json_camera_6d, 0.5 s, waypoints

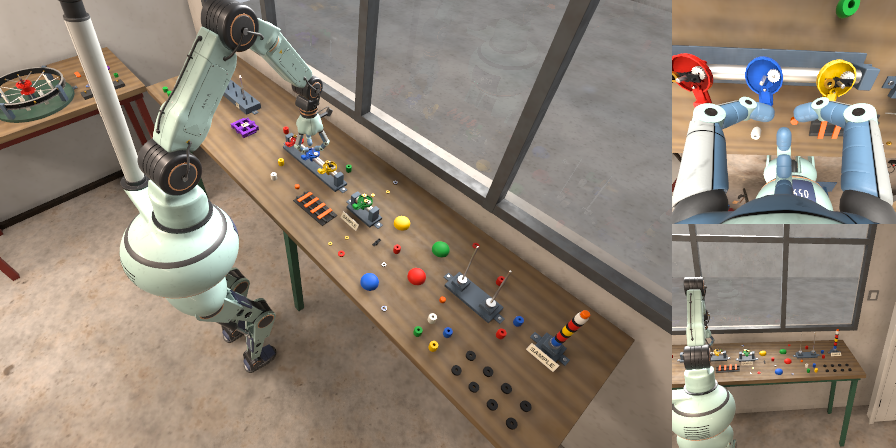R -90 -272 1411, 0 64 77, 21 75 -62, 25, tips 0 -20 133, 18 10 132, -17 10 133. Base. Camera 1021, 0 -64 -76
{"arm": {"position": [-0.090, -0.272, 1.411], "rotation": [0.977, -0.165, 0.136, 0.214, 0.753, -0.623], "gripper": 0.025, "thumb": [0.000, -0.020, 0.133], "index": [0.018, 0.010, 0.132], "middle": [-0.017, 0.010, 0.133]}, "base": [0.000, 0.000, 0.000]}

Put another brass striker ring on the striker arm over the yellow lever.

{"arm": {"position": [0.067, -0.222, 1.377], "rotation": [0.807, -0.454, 0.378, 0.591, 0.617, -0.520], "gripper": 0.025, "thumb": [0.000, -0.020, 0.133], "index": [0.018, 0.010, 0.132], "middle": [-0.017, 0.010, 0.133]}, "base": [0.000, 0.000, 0.000]}
